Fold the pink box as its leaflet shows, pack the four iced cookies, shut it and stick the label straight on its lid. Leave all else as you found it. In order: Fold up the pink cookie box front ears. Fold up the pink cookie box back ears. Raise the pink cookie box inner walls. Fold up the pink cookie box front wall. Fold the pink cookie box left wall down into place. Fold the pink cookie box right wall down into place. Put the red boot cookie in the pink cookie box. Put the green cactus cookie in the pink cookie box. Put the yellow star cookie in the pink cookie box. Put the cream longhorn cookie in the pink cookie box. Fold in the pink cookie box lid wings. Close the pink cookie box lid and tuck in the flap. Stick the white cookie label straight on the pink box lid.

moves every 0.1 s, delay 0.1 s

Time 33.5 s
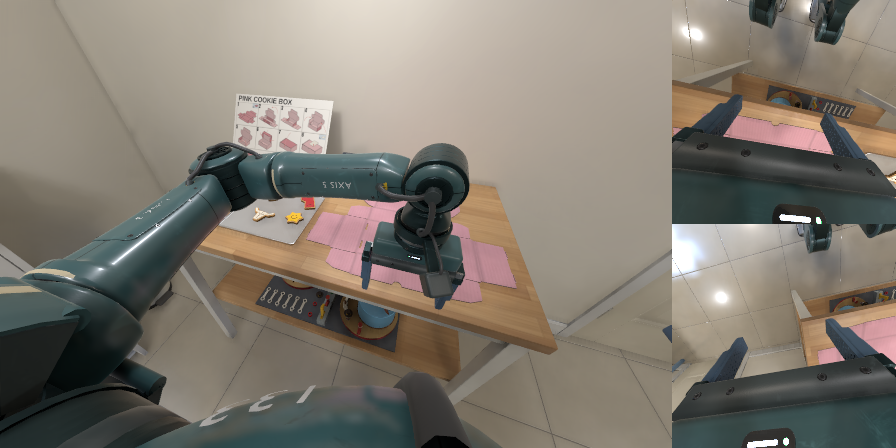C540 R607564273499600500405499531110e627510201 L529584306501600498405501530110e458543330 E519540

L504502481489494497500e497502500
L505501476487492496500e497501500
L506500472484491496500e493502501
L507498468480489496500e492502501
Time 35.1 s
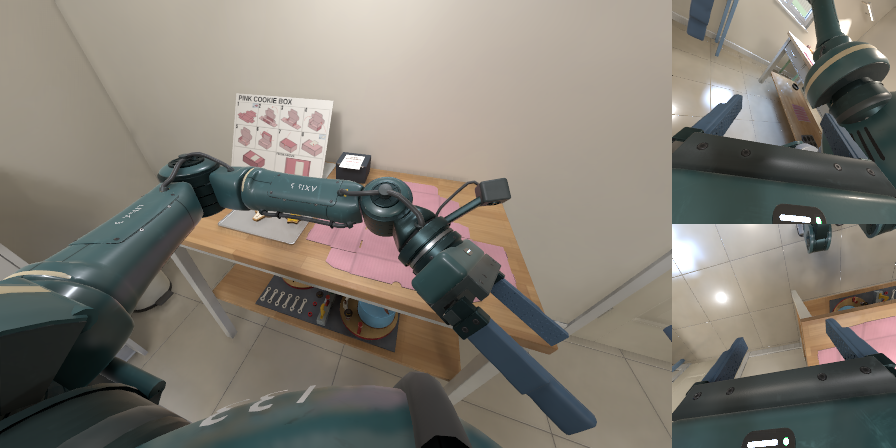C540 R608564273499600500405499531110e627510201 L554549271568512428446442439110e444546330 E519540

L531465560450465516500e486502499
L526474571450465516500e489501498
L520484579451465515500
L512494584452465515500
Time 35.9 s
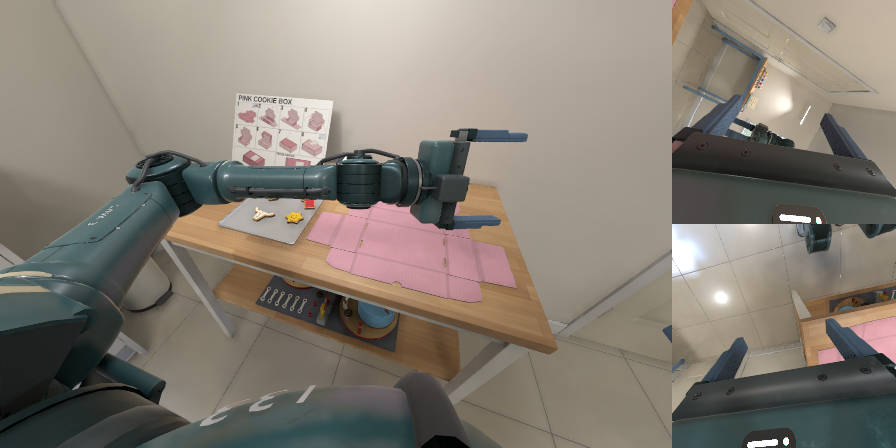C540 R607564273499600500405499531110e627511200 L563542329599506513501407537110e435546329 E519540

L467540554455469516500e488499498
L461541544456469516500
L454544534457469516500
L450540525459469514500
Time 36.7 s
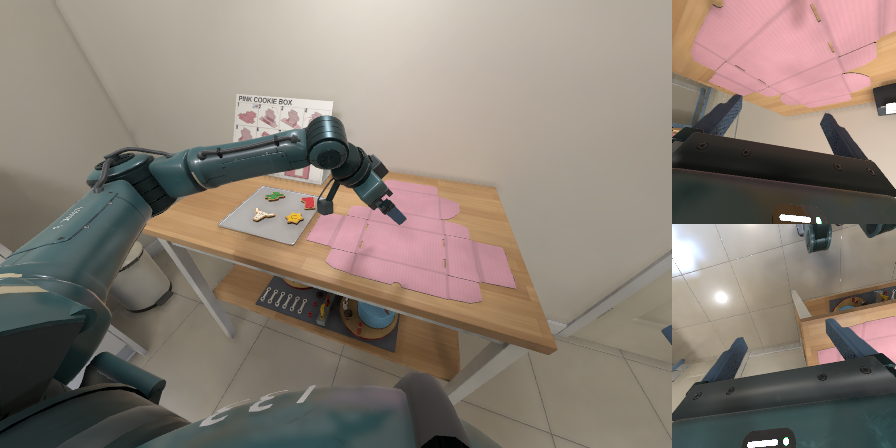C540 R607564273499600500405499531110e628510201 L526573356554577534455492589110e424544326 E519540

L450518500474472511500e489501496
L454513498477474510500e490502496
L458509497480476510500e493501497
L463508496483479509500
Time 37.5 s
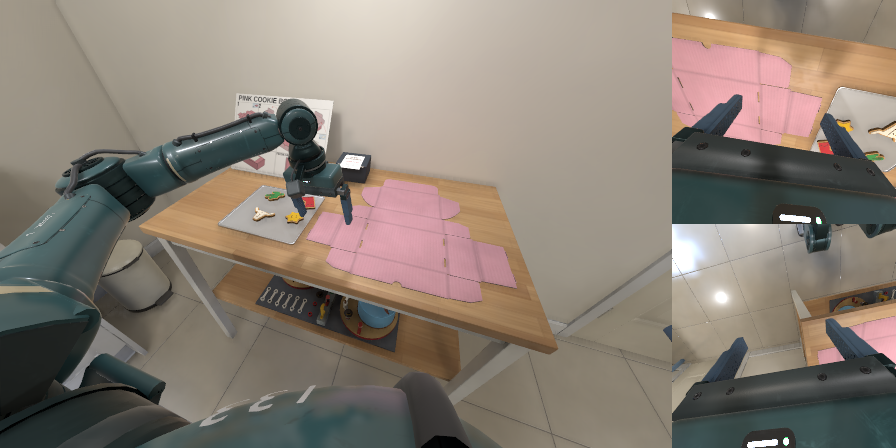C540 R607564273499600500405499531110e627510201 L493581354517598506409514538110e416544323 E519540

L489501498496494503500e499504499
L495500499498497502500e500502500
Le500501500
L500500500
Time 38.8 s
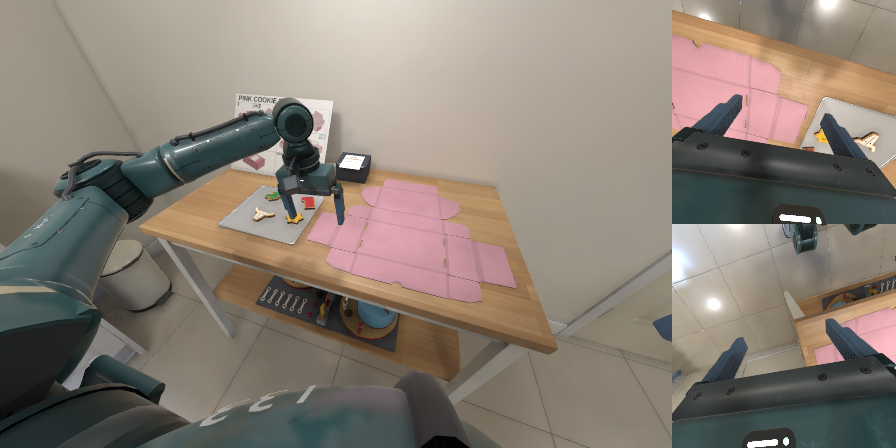C540 R604564274491600504408490539110e627511199 L489581353513599501406512531110e416545323 E519540

R481499508505514514500e501507492
R479497509506516517500e500508491
R476494511505518520500e501510491
R475490513505520523500e501511491
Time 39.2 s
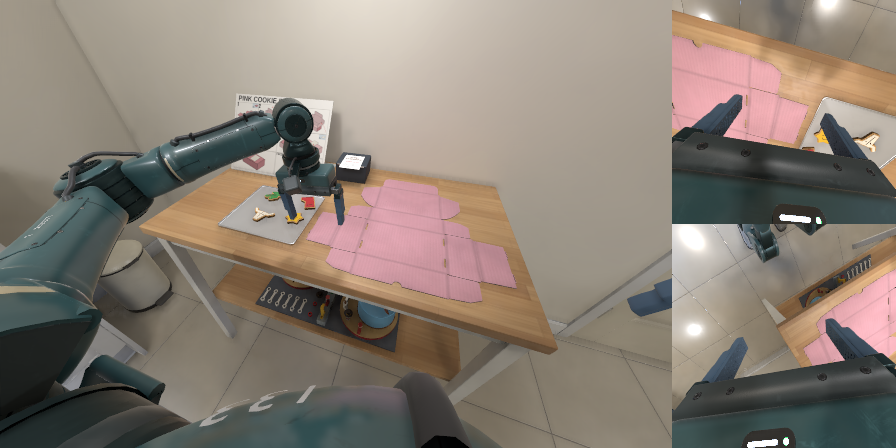C540 R595562278469594516426465557110e628514195 L489581353513599501406512531110e416545323 E519540

R473486515504522526500e502514491
R473482517503524529500e502515491
R474477519502525531500e501514492
R475472521500525535500
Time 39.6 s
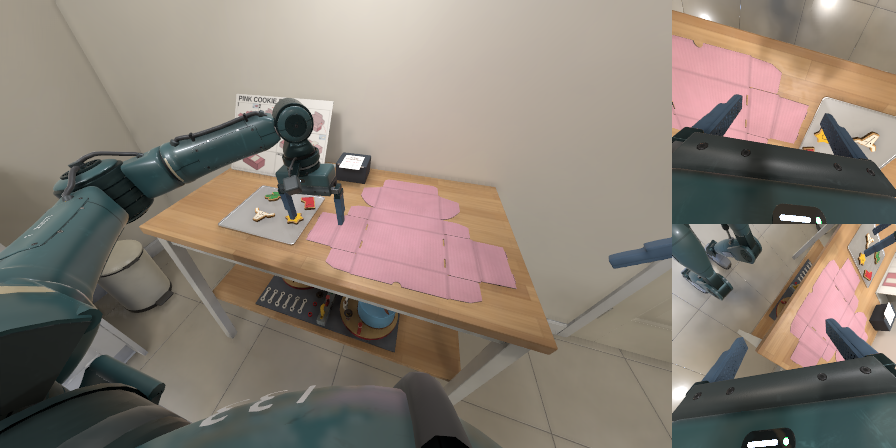C540 R585557284446578532462443573110e628518193 L489581353513599501406512531110e416545323 E519540

R478467522498525538500
R482463524495525541500e503518497
R487460524493524544500e503519500
R492458525490523547500e504520500
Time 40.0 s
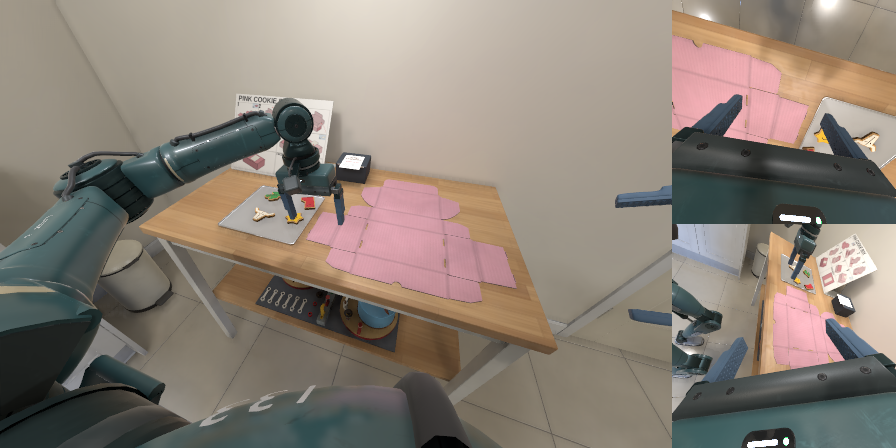C540 R576540294426538555532447579110e629527190 L489581353513599501406512531110e416545323 E519540

R499459525487521549500e504518502
R504460525484519552500e505520505
R509465525482517553500e504516508
R513470526479515554500e505514510
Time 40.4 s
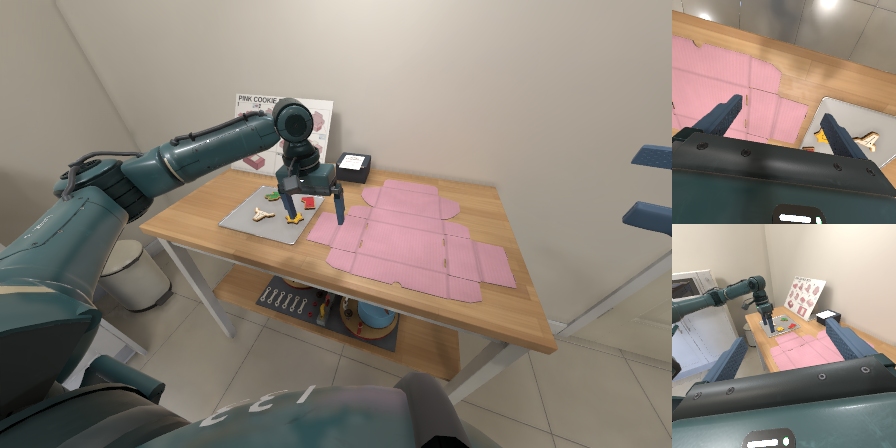C540 R576525304429504570570496572110e631533191 L489581353513599501406512531110e416545323 E519540

R516479527477513554500e504512512
R517487528475511554500e505512515
R517496528472509555500e505510516
R517501526470507558500e505509517
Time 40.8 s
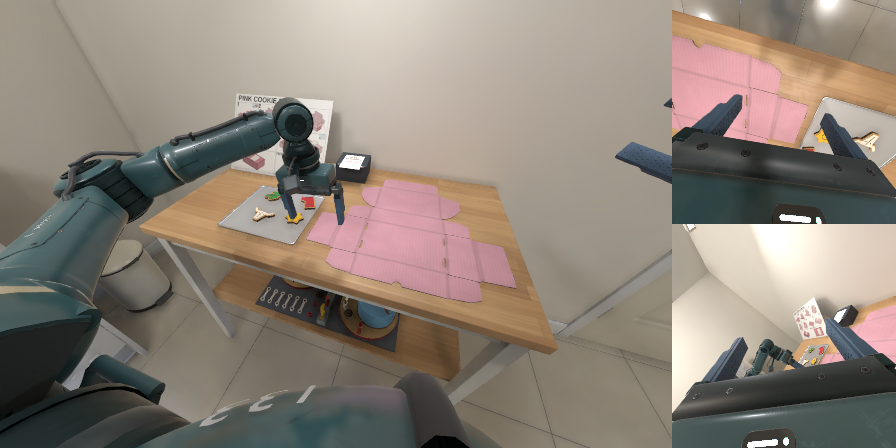C540 R582518315449484584554570547110e632538196 L489581353513599501406512531110e416545323 E519540

R518502523469506561500
R517501519470505561500
R515505515471503559500
R512511513471504558500
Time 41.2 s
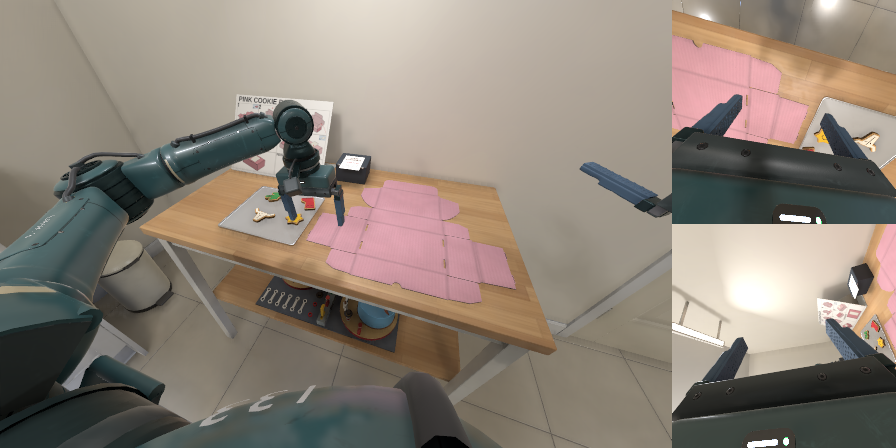C540 R589520324469489594478598504110e634541202 L489582353513599501406512531110e416545323 E519540

R511518514471506557500e502496514 Le500500501
R512528517468510555500e502494519 Le500500501
R512538519465514551500e502497525
R508547516463516545500e501501530
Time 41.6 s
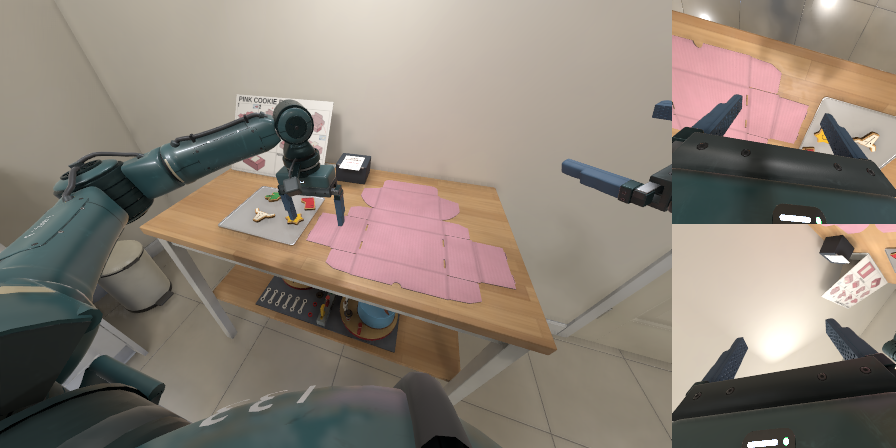C540 R594529330480513597415547476110e635539208 L489581353513599501406512531110e416544323 E519540

R503548509462516541500e500500530
R496545501464516536500e500499529
R490542494464516532500e499498527 Le499499500
R486538489465515528500
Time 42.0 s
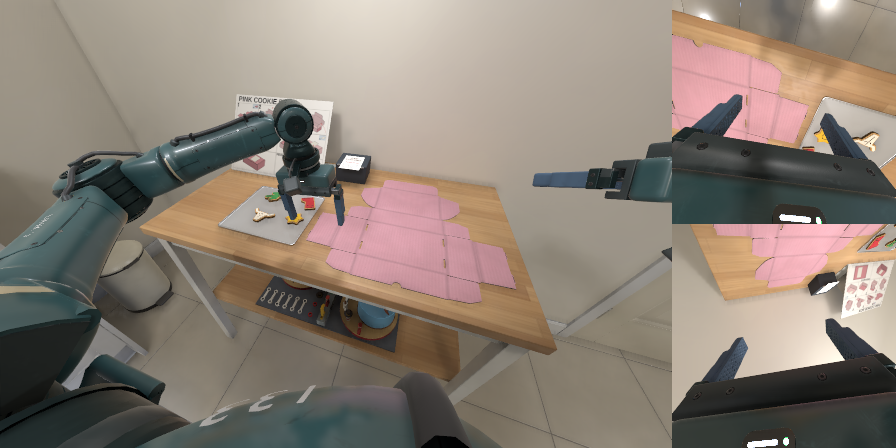C540 R594548333483553583402483491110e635540221 L489582353513599501406512531110e415544323 E519540

R485532485467514523500
R485529483469512517500
R489529484471508509500
R494529487475504502500e495504526
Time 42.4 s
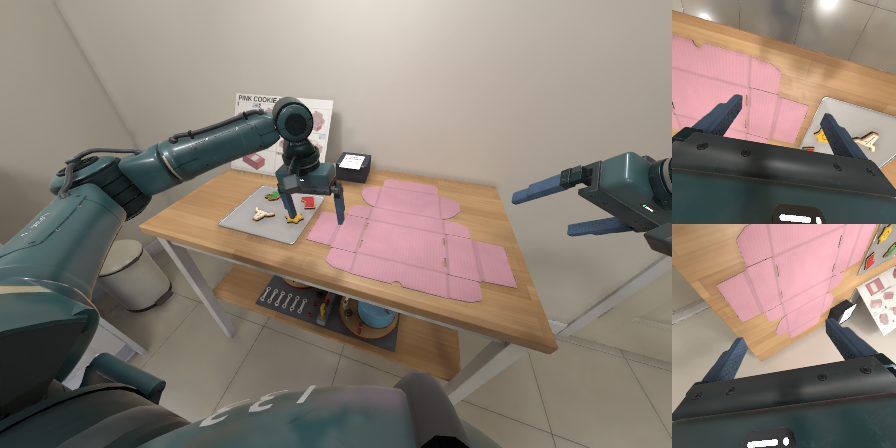C540 R588561327477580555412458524110e634538231 L489581353513599501406512531110e415543323 E519540

R499530490479499496500e494508525 Le501504500
R502529493483497493500e493510523
R504526494485495492500e493508521
R503522494487495493500e493506519
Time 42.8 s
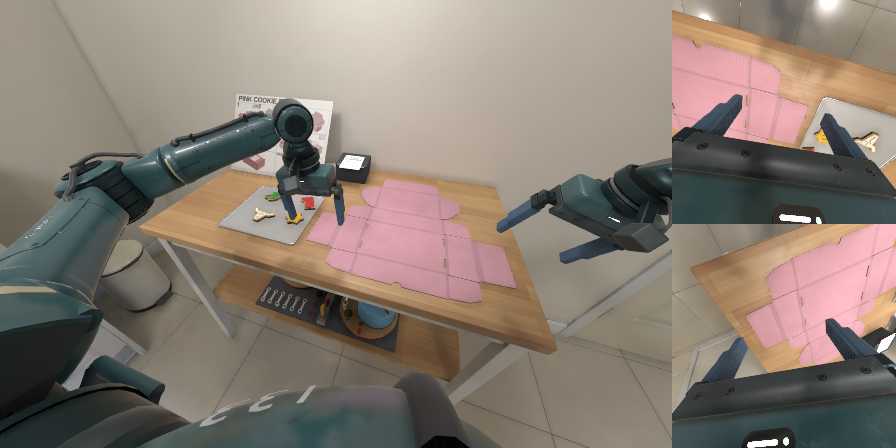C540 R588573323482594529410472533110e631541241 L489581353513599501406512531110e416545323 E519540

R502518493488496494500e494507515
R502514494490497495500e495505512
R501510496493497496500e495504511
R501507497495498497500
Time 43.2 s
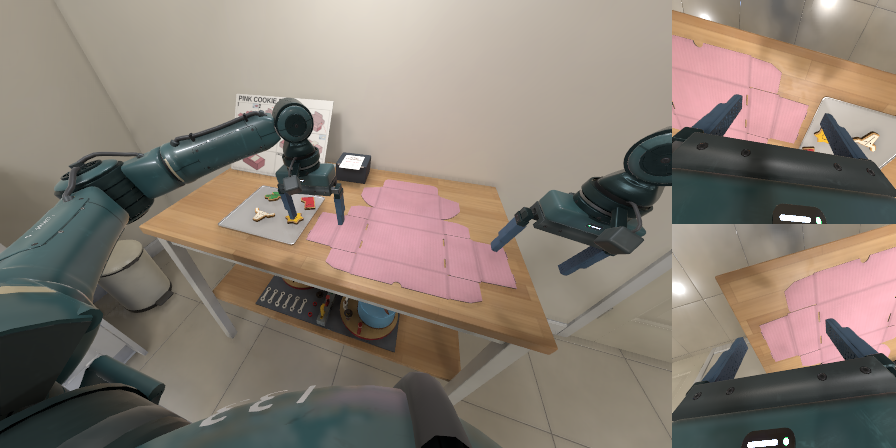C540 R589580320488599513406485531110e629543247 L489581353513599501406512531110e416545323 E519540

R500504498497499499500
R500502499
R500501500499500500500
R500500500
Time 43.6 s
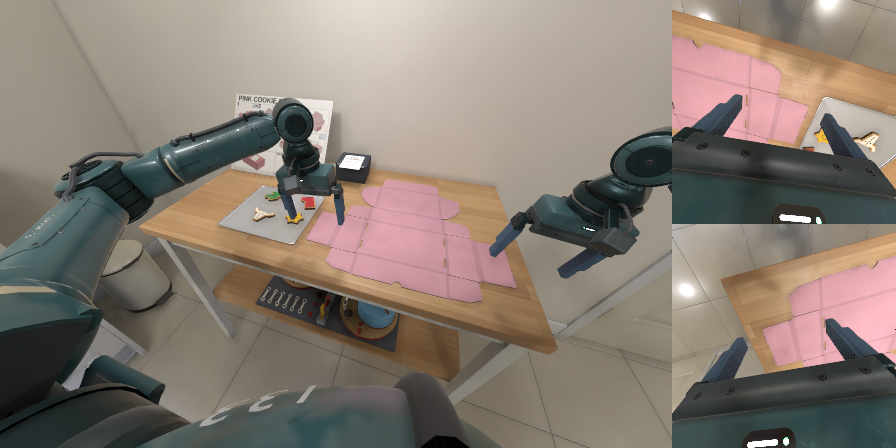C540 R589581320490599509406487530110e628544249 L489581353513599501406512531110e416545323 E519540

hold
R500500500500500500460 L500501500500500500460
R496513503500500500460 L504513500499500500460
R490531507498500500460 L510531500498500500460
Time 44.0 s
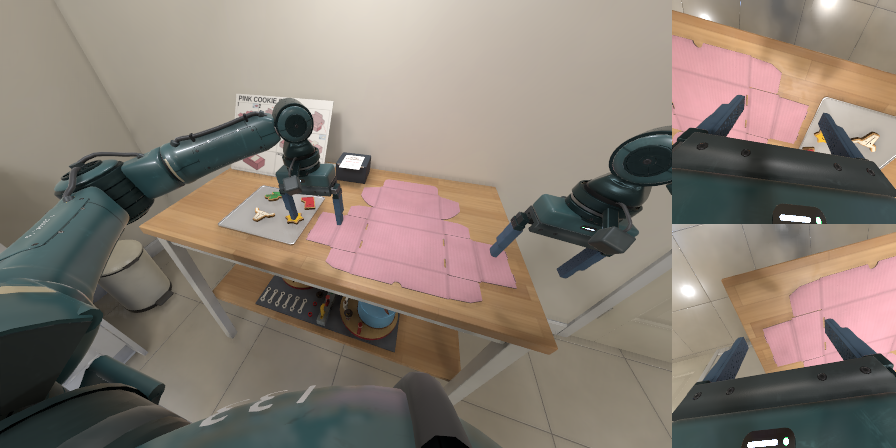C540 R588583320490599508406488531099e628545250 L490583353513599501406512531095e416546323 E519540

R486544510497499501460 L514543500497500501460
R486547511497499501460 L515547500497500501460
R489541508498500501460 L513540500498500501463
R491535506 L510534500
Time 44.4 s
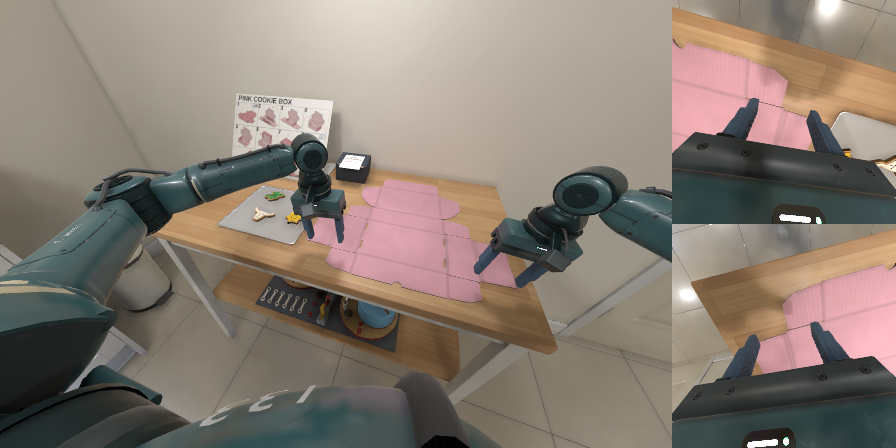C540 R583599323489599504405488530067e625551254 L495599353512599497405512530063e420552324 E519540

R495528504 L506528500499500500500
R497525502 L503525499e502507499
R498517500 L501517499
R499508500 L501507500
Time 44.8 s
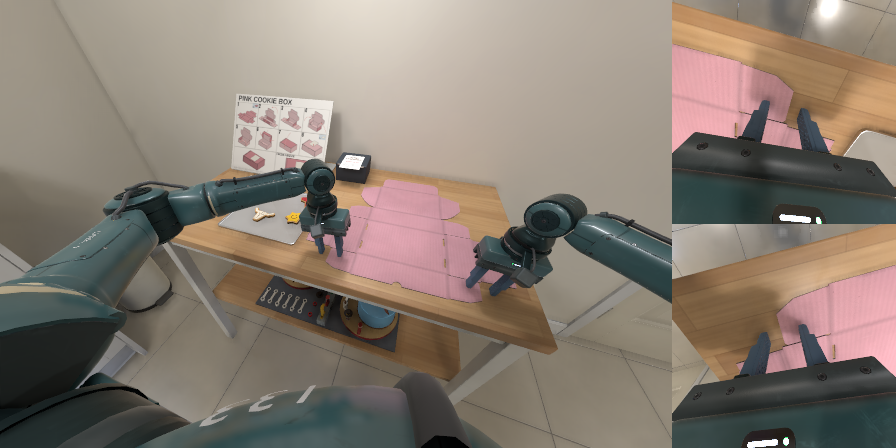C540 R581610325488599504406488531041e623556255 L497610353511599496405512530040e423557324 E519540

R500505500
hold
hold
R494504503 L506504499
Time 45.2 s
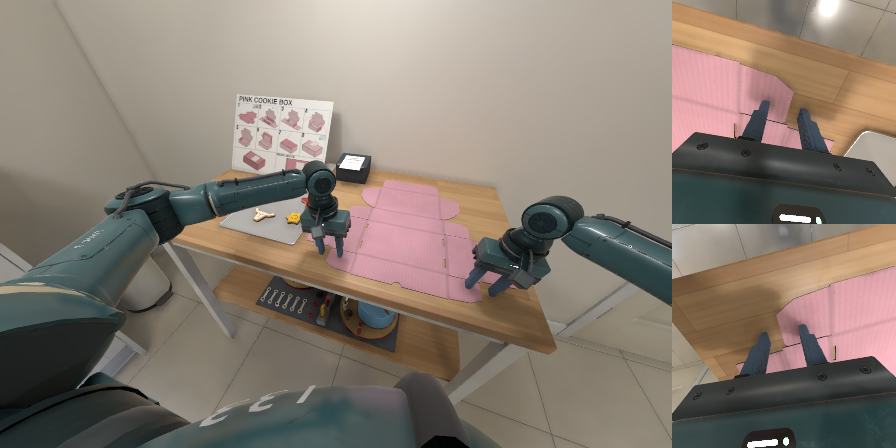C540 R581611325489599504406488531041e623557256 L497610353511599497405511530040e423557324 E519540

R486503506 L513503497
R483502507 L516502496
R487501506 L514501496
R492499503501500503500 L509500498499501497500
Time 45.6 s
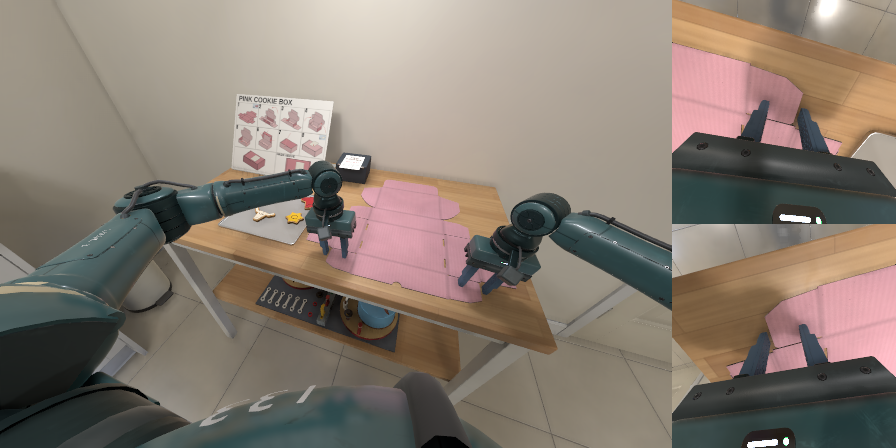C540 R577610326490599503405489531042e621557258 L501610352510599497405511530040e426557325 E519540

R495497501502500505500 L505497498499501495500
R493496493 L502496491499501495500
R489497480501500503500 L498497480
R485498472e510498484 L495498472499502498500
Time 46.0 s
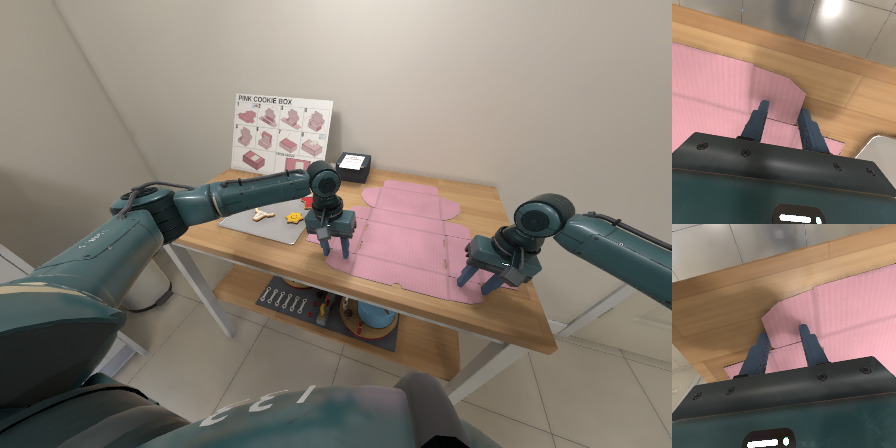C540 R576610324487599504406486531042e621557257 L501609350513599496406514530041e425557324 E519540

R485499470501501502500 L495499470
R488499478 L498498477
L501498488499501498500
R495499498500500502500
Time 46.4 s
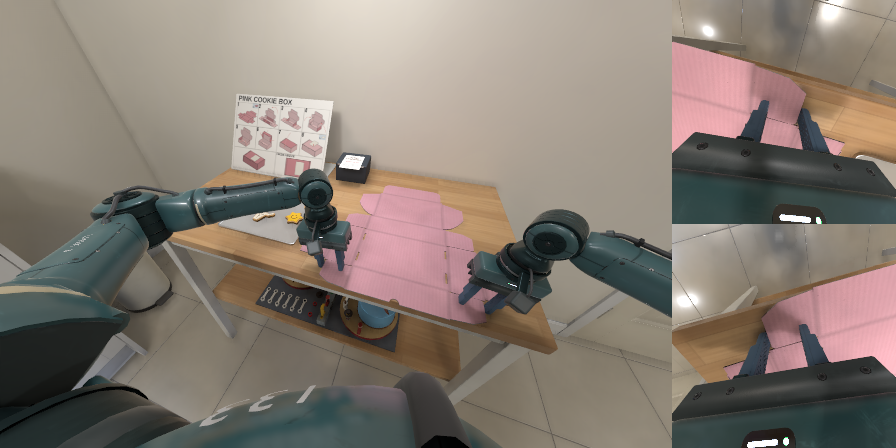C540 R573610314487599505406486532043e625557251 L498609341513599496406514531041e419558322 E519540

hold
hold
hold
R495491502502500506500 L505492498498500494500
R495483503504499511500 L506484498496500489500
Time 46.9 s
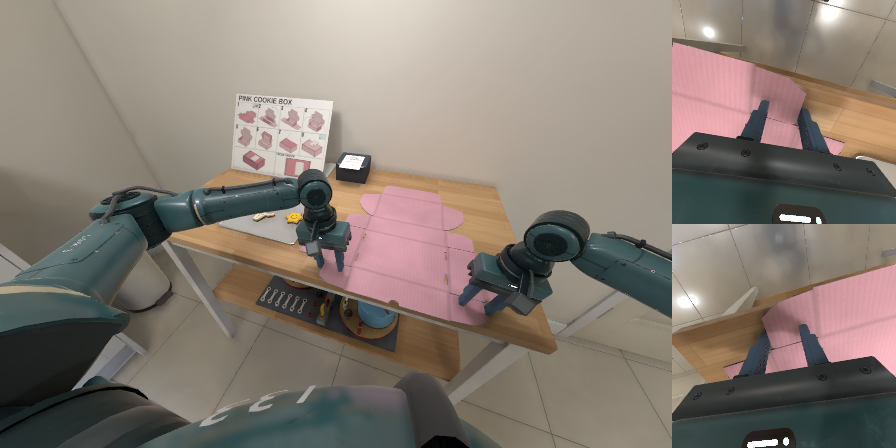C540 R573610314487599505406486532042e625557250 L498609341513599496406514532041e418558322 E519540

R493479503505499514500 L508479498495500486500
R492480502505500514500 L509480497495501486500
R490480503505500515500 L510480496495501485500
R491482502505500515500 L509482496495500485500
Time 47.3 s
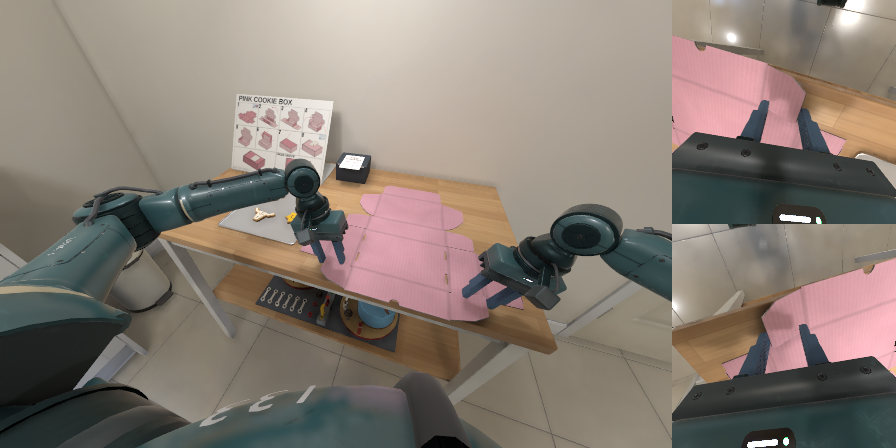C540 R572603314472596510409471531042e628556245 L499602341527596491409529530041e414557320 E519540

R503489498505500513500 L496489500495500487500
R518499493504500511500 L482499505496500489500
R522513493503500509500 L479513507497500491500
R514525495503500507500 L487525505497500492500e484505487
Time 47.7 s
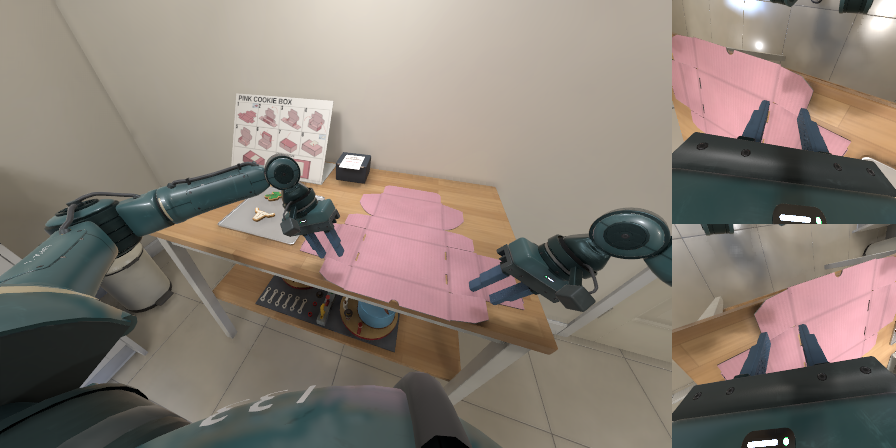C540 R573598313456588515416453529041e630556237 L497598341544589485416546528040e407558315 E519540

R496523502502500505500 L505522499498500494500e498507496
R480508507501500503500 L520508493
R476490509 L524490491500500499500
R479478508 L520478493
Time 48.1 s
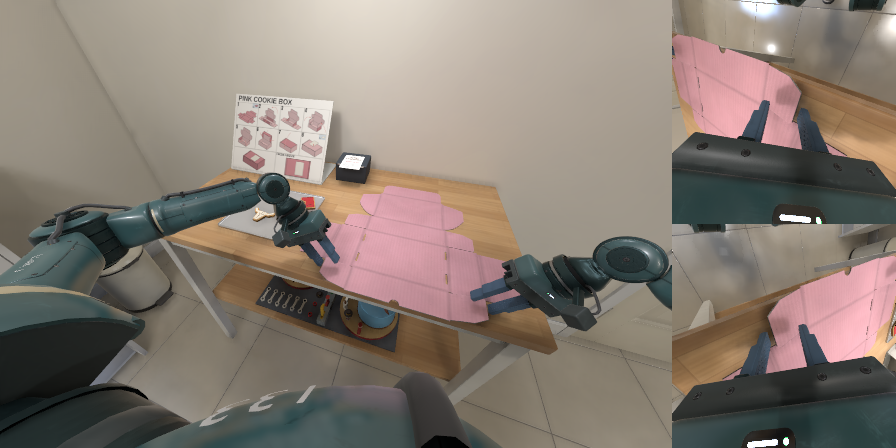C540 R573606314449584517420446527041e630560234 L498605341551584483420554527040e405561313 E519540

R477474508 L522473492
R474478509500500501500e495495520 L525478491
R470487510e493496523 L530487490
R468496511e490502524 L532496489
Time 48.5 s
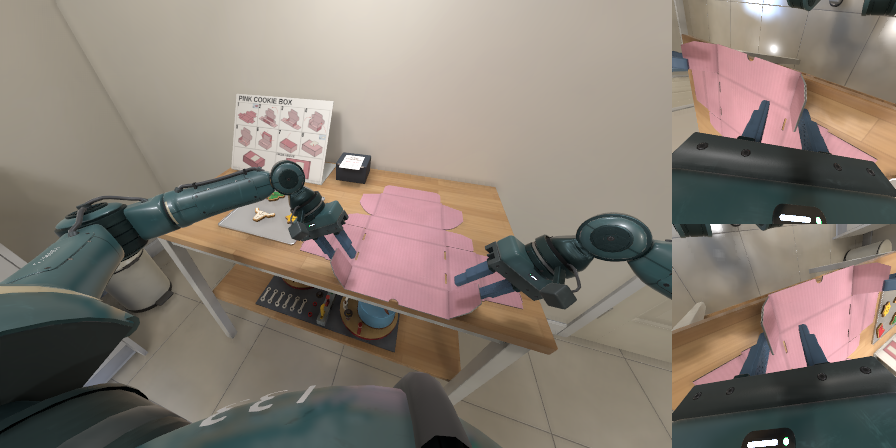C540 R564597317449584517420446527041e628559242 L507596338551584483420554527040e411559317 E519540

R469507511e488507523 L531507489
R472515510 L528515490
R476523509 L524523492
R482526506 L518526494
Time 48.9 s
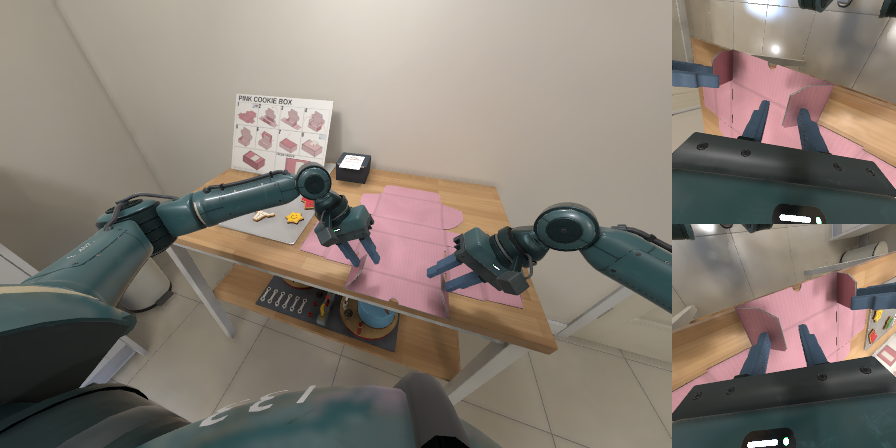C540 R551598321448584517421446527041e624560251 L520597333551584483420554527040e420562322 E519540

R490519503 L510518496
L504507498
R500502501
hold
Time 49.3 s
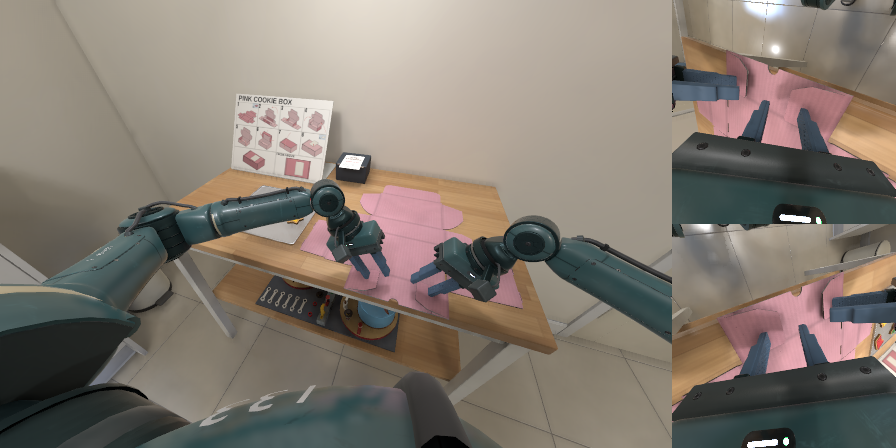C540 R546605323448584517421446527041e621564254 L525604332551584483420554527040e424565322 E519540

R499498501500500500500 L500497500
R499480501500500498500 L501480500500500501500
R501461502499500496500 L500461503501500503500
R511456509499500494500 L497457514503500506500e509472511
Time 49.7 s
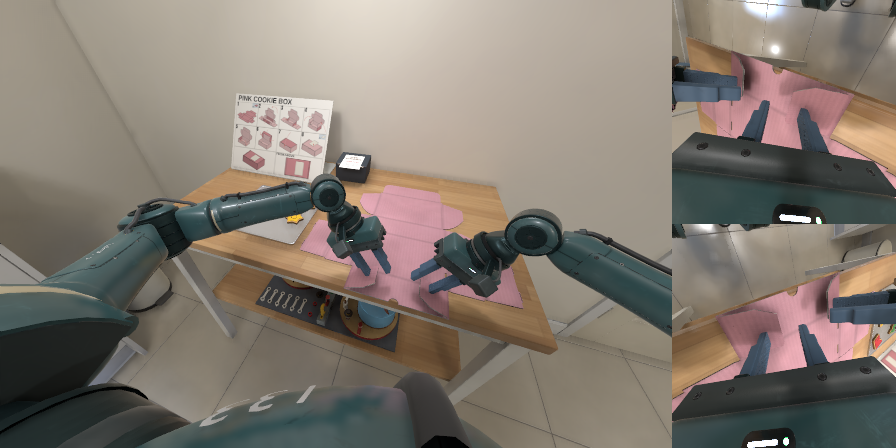C540 R546600323450585517420447527041e621563255 L525599332550585483420553527040e425564322 E519540

R523467517499501492500 L492468528505499508500
R535482526500502490500 L489483543506499509500
R542496530500502488500 L486497550507498509500
R544507531500501488500 L486508552508498509500
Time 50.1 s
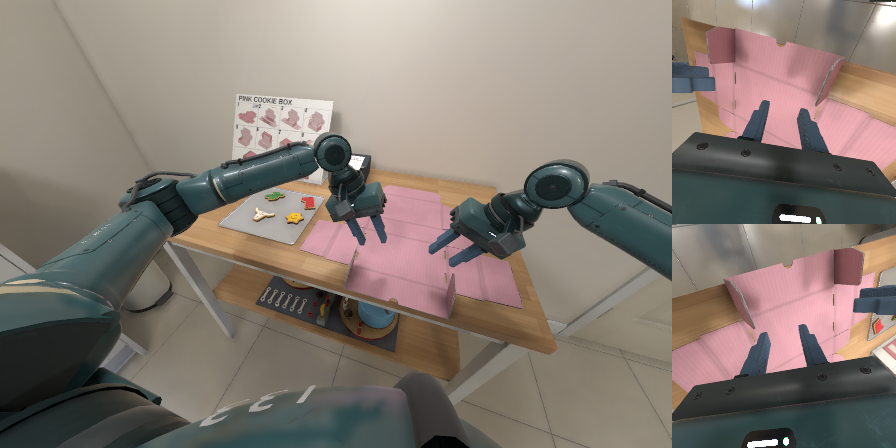C540 R557589331461591517414458529041e620554260 L521588345541591490414542529040e429554326 E519540

R545513532500501488500 L486514552508499509500
R543518532501502489500e493495510 L487518551508499508500
R542521532502502489500e492495511 L487521551508499508500
R542521531502501489500 L487522551508498508500
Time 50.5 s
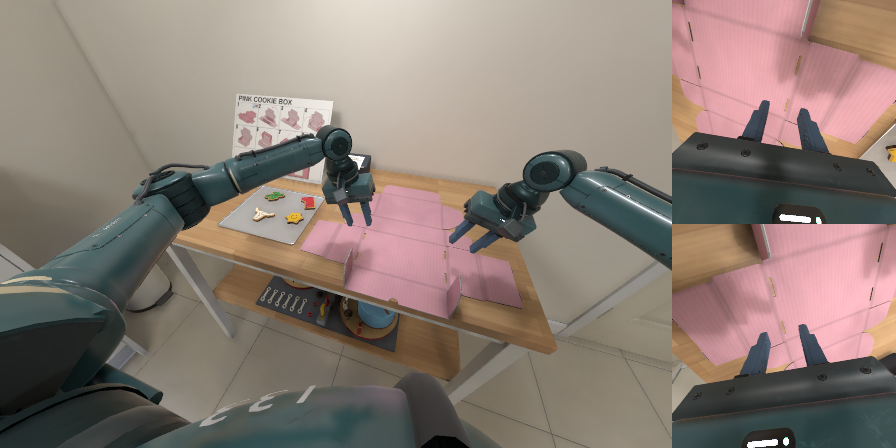C540 R576595346479596519409474531041e616551266 L514595369528596501409526532040e436551328 E519540

R540520530501501489500 L488521549508498507500
R536521527501501490500 L490521544507499507500
R529521522501501492500 L492521536506499506500
R518523514501501495500 L496523522
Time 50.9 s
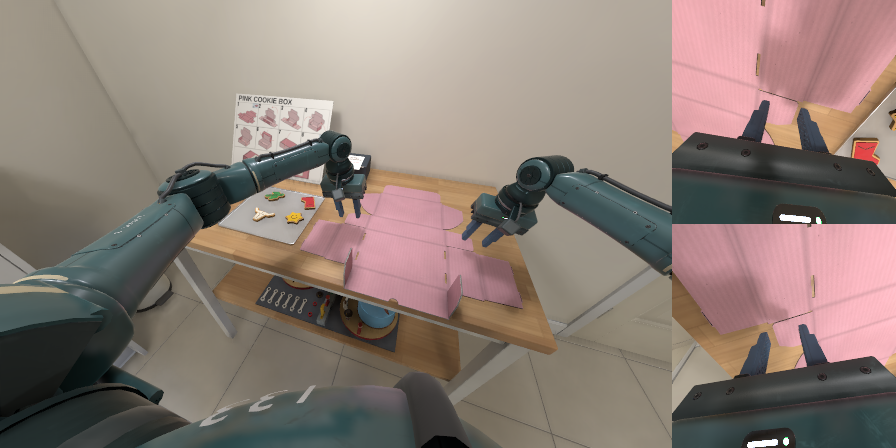C540 R590603356491598519406485531041e612551271 L510602385519598509406515532040e443552329 E519540

R506523507 L500524509502500501500e507505499
R500516502501500499500 L501516502e502503499
L500505501501500500500
hold
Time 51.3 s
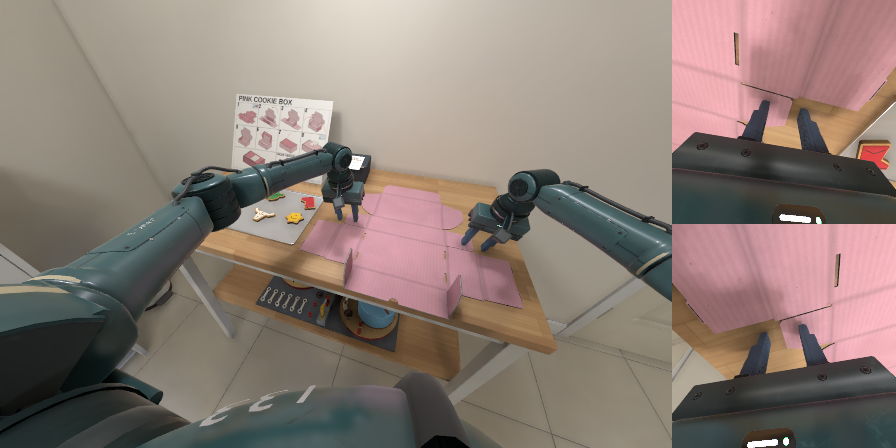C540 R593610359494598521406487532041e609554273 L510609389517598512406512532040e447553329 E519540

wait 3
R499501501
hold
hold
R496501503 L504502500
R491501506 L508502500
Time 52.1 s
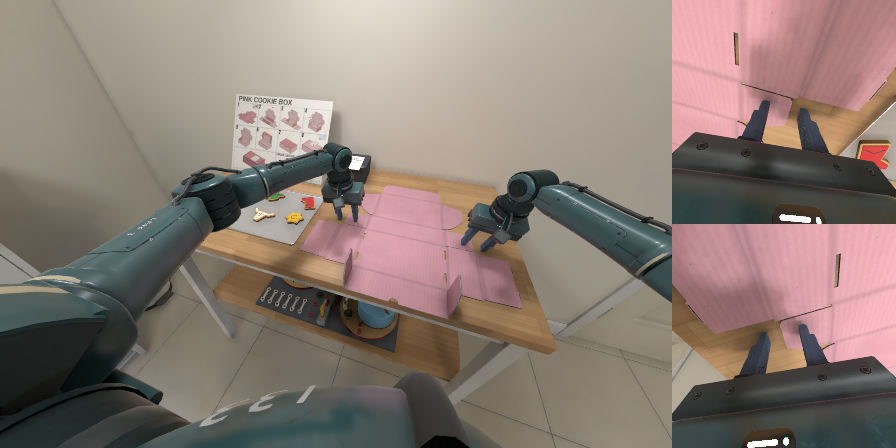C540 R593610359494598521406488532041e608554274 L510609389517598512406512532040e448553329 E519540

R489501507500500500500 L511502500
R490501507 L512502500
R492501505 L510502499
R494500504 L507501499
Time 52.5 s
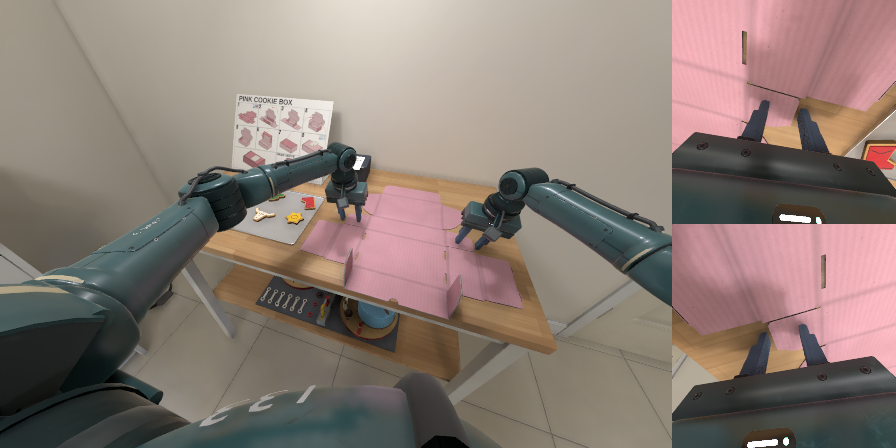C540 R589610361494598520406488532041e606554276 L513609389516598512406512532040e451553329 E519540

R495498502501500502500 L506499499500501497500
R495496500501500504500 L505497497499501495500
R491496488 L501496485
R487498475501499503500 L496497471
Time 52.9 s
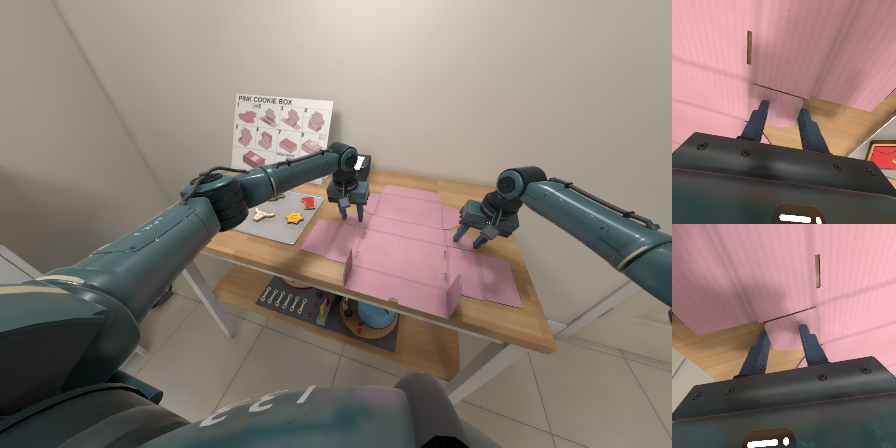C540 R588610361493598521406486533042e607554275 L513609388518598512406514532041e448554329 E519540

R484499468e525502475 L493498463
R484499467 L493499463
R484500467 L493499463
R484500466 L493500463
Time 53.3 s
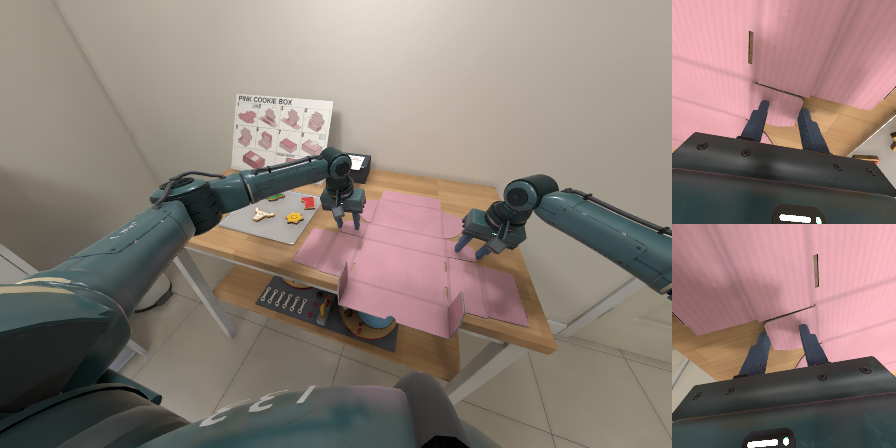C540 R584609350492597521406486532042e615554267 L509608377519597513406514532041e437555328 E519540

R484500467 L493500463e475501494
R484500469 L494499465e477499494
R488500480 L498498476
L502499489
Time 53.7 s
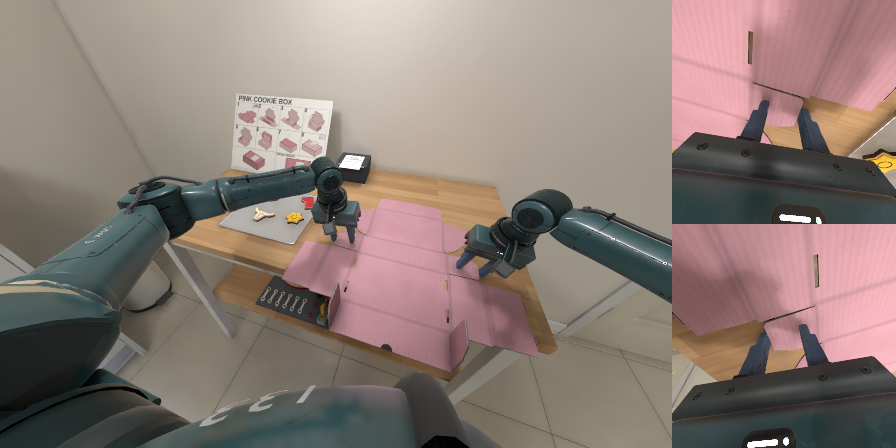C540 R580609336493597521406486532042e621555258 L505608363519597513406514532041e427555325 E519540

hold
hold
hold
R496492502502500506500 L505492499498500494500
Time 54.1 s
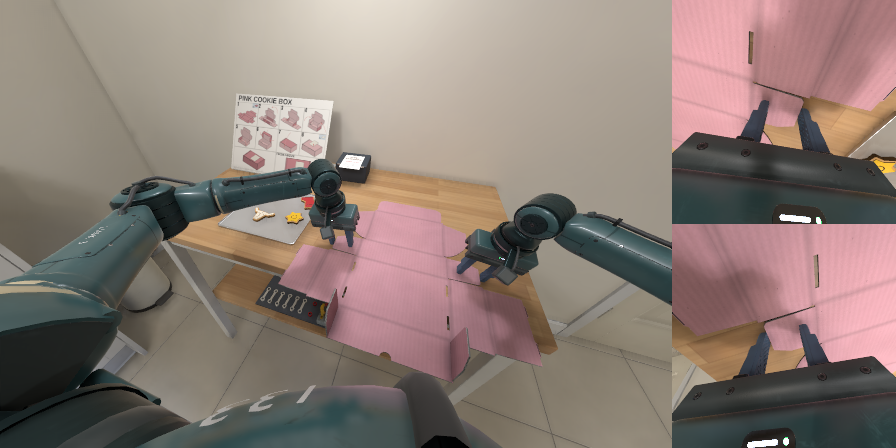C540 R580609334492597521406486532043e622555257 L504608361518598512406514532041e425555325 E519540

R496485504504499510500 L506484500496500489500
R494480504505499513500 L507480499495500486500
R492480503505500514500 L508480498495500486500
R491481503505500515500 L509481496495500486500
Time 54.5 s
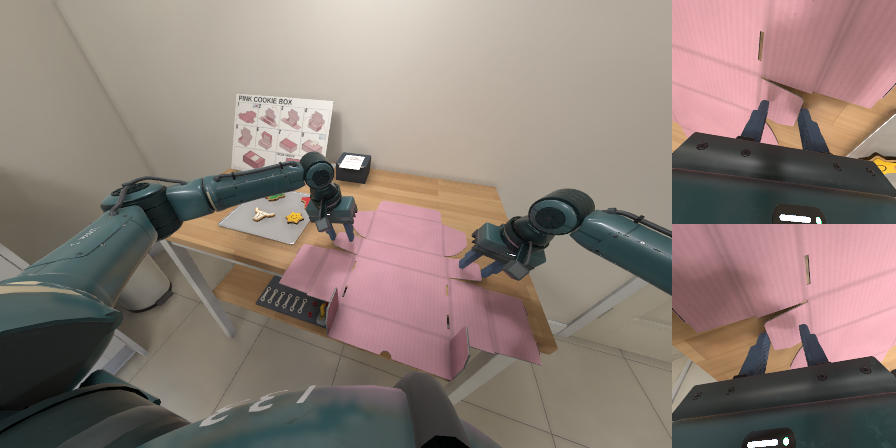C540 R579604335483595524408476531042e624555254 L505603362529595509408525531041e422555324 E519540

R492482502505499515500 L508482496495500485500
R504489498505499513500 L495489500495500487500
R518499493504500511500 L482499506496500489500
R523515493503501509500e509505476 L479514508497500491500
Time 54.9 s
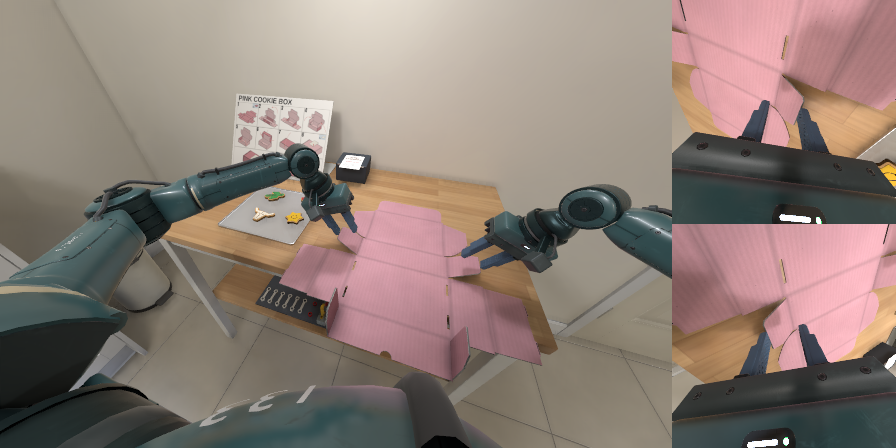C540 R578597335465589530415457529041e626556249 L506597361546589503415543529040e417556322 E519540

R514526496503500507500 L487525505497500492500
R496523502502500505500 L504522498498500495500
R481509507501500503500 L519508493499500497500e508504503
R476490508 L524491491e512497507
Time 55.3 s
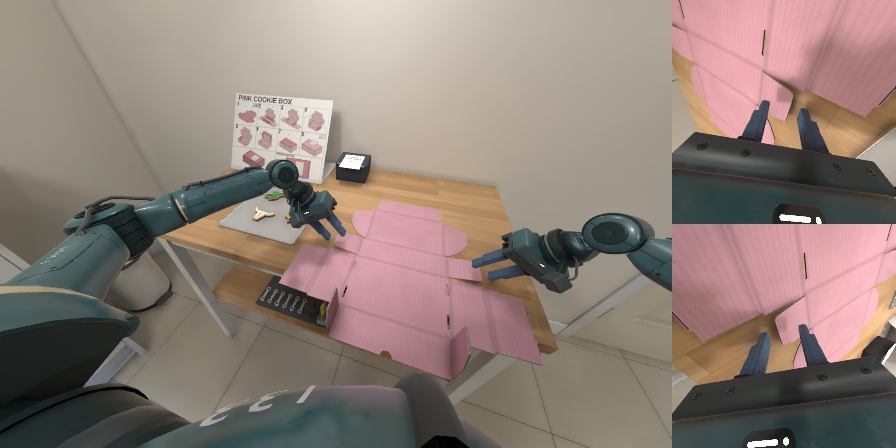C540 R582605334455583533420446527041e627559244 L503604362556583499420554527040e413561318 E519540

R478478508 L522479493e511492508
R477475508 L522475492
R473479509 L526479491
R471488510 L529488490
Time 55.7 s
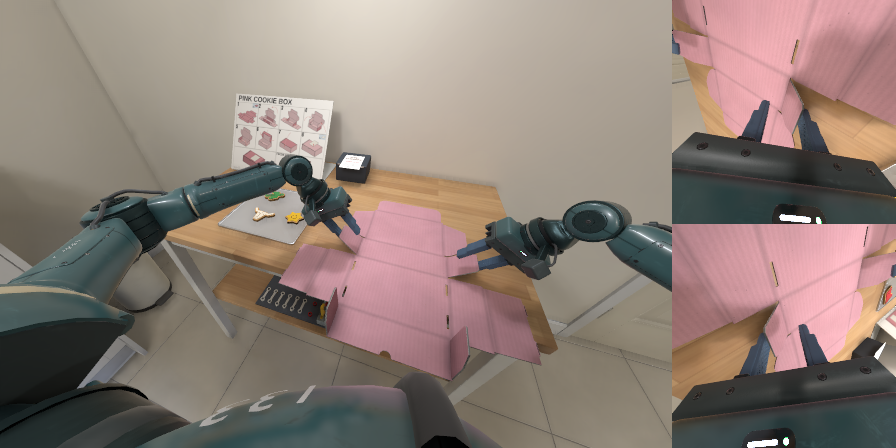C540 R572597337455583533420446527041e625557250 L512597359556583499420554527040e418558322 E519540

R469496511 L531496489
R469507511 L531506489
R472515510 L528514490
R477523508 L523522492
